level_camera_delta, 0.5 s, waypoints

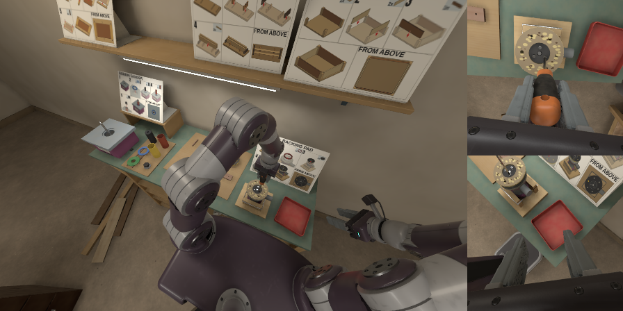R 383 601 171, -29 82 49, 87 1 50, 50. L 142 651 366, 1 100 1, 87 0 -50, 33. Base. Camera 977, 0 80 61, 100 0 0

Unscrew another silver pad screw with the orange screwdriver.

R500500500 L500502500500392499467 B500500500
